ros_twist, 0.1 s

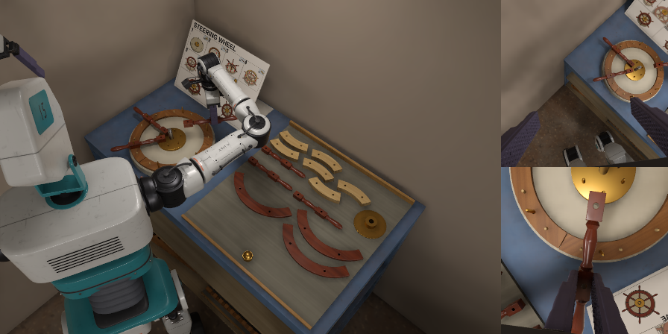R 440 -495 132, -1 0 -100, 97 -23 -1, 19. L 417 52 529, 27 -25 -93, -23 -95 19, 128. Base. Camera -639 -185 1311, 55 -24 -80, -39 -92 0

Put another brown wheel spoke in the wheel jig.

right_twist: {linear: {x: 0.096, y: 0.072, z: -0.041}, angular: {x: -0.04, y: 0.02, z: 0.41}}
right_gripper: {position: 0.000}
left_twist: {linear: {x: 0.000, y: 0.000, z: 0.000}, angular: {x: 0.00, y: 0.00, z: 0.00}}
left_gripper: {position: 0.128}
cmd_vel: {linear: {x: 0.000, y: 0.000}, angular: {z: 0.00}}
